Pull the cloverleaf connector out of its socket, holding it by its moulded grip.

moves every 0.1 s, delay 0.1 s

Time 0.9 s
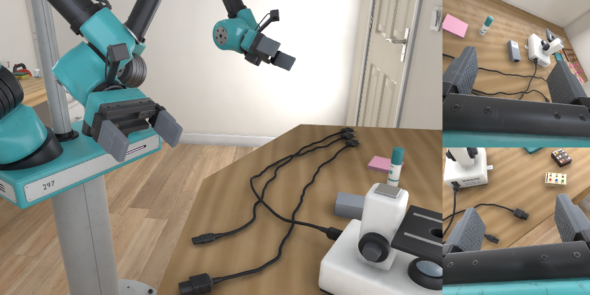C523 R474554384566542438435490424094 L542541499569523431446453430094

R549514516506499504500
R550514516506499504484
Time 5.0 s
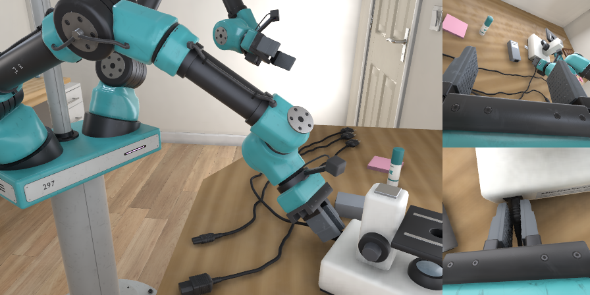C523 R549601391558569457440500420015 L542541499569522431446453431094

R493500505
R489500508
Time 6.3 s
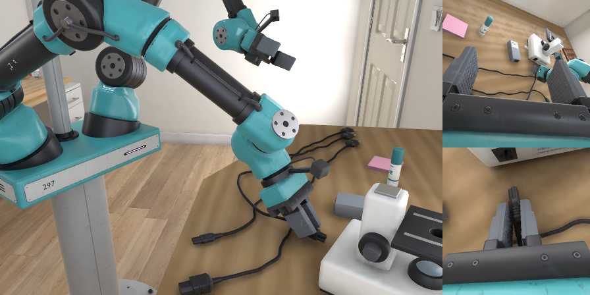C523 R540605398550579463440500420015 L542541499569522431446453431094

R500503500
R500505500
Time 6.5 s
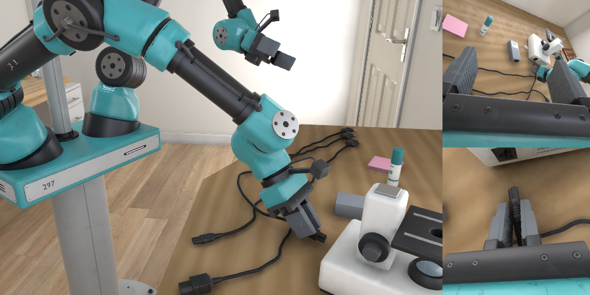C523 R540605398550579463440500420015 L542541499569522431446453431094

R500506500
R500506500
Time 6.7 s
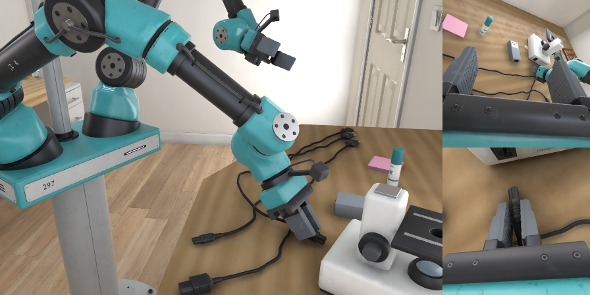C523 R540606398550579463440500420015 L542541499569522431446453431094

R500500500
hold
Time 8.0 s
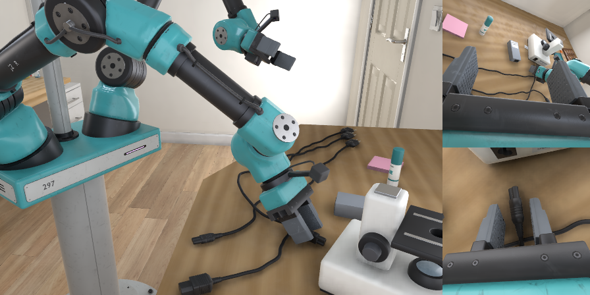C523 R540606398549579463440500420036 L542541499569522431446453431094

R493477505498500498500
R488469508498500498527
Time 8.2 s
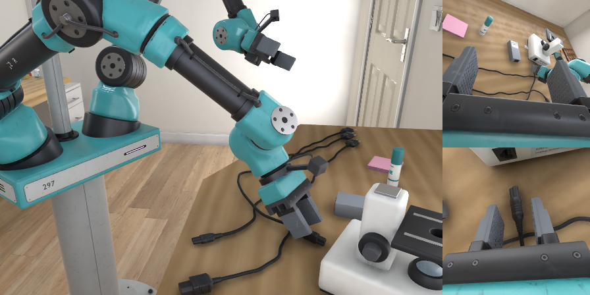C523 R539602398550578462440500420043 L542541499569522431446453431094

R483462509498500497500
R478459512497501496526
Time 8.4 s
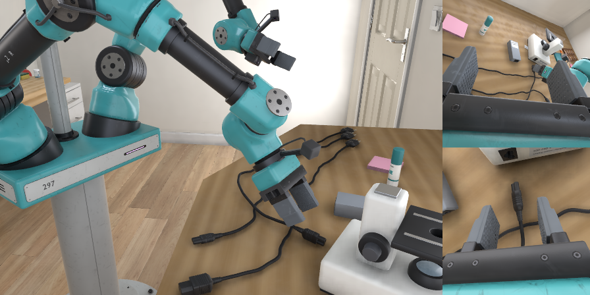C523 R536595400552576461440500420057 L542541499569522431446453431094

R477463513497501497500
R478468512498500498510
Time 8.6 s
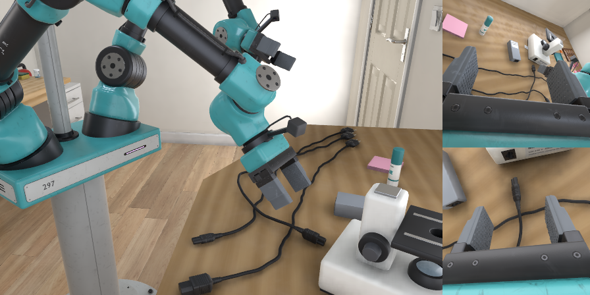C523 R531586403554573459440500420075 L542541499569522431446453431094

R481477509498500498500
R485483507
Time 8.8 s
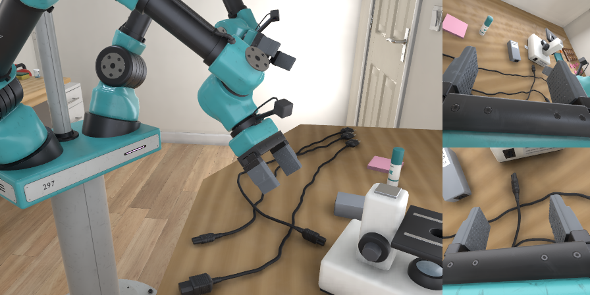C523 R526579405555572458440500420080 L542541499569522431446453431094

R492491505
R497497502500500500500
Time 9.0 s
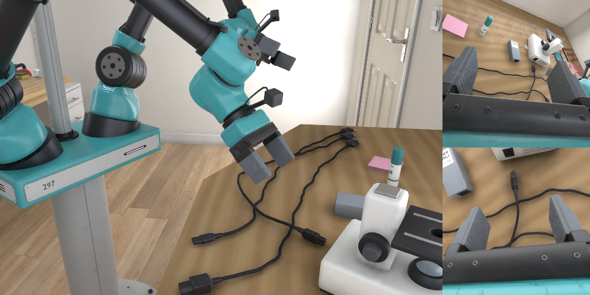C523 R523576407556571457440500420080 L542541499569522431446453431094

hold
hold
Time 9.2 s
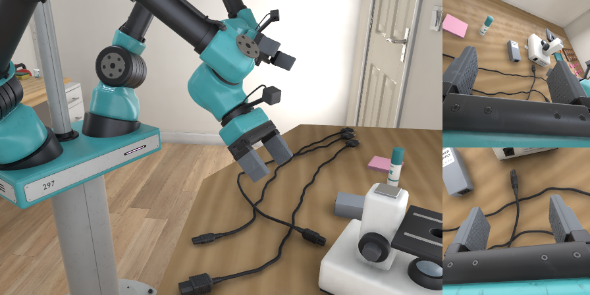C523 R523576407556571457440500420080 L542541499569522431446453431094

R500500500
hold
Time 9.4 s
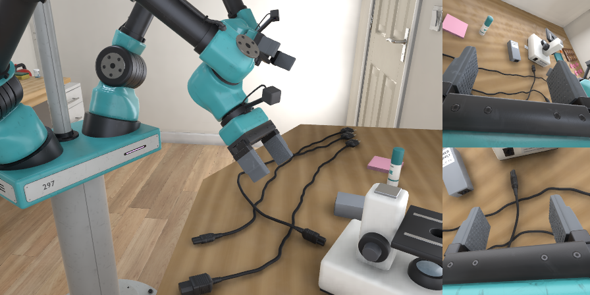C523 R523576407556571457440500420080 L542541499569522431446453431094

hold
hold
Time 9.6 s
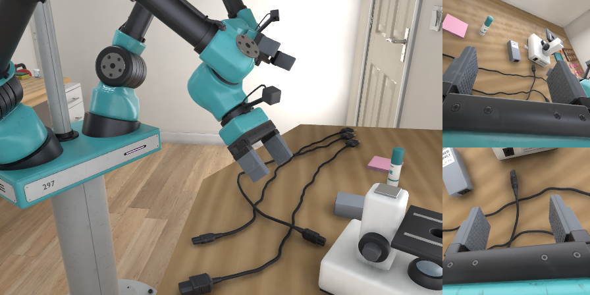C523 R523576407556571457440500420080 L542541499569522431446453431094

hold
hold
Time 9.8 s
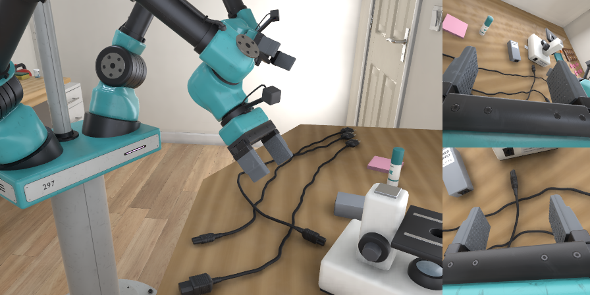C523 R523576407556571457440500420080 L542541499569522431446453431094

hold
hold
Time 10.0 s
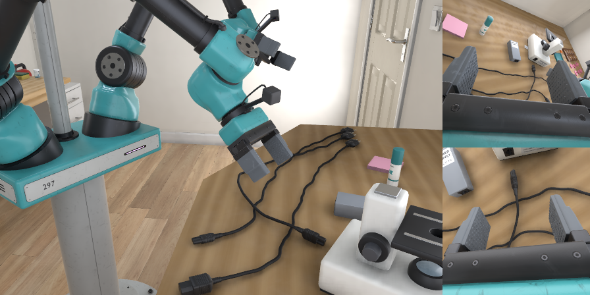C523 R523576407556571457440500420080 L542541499569522431446453431094

done
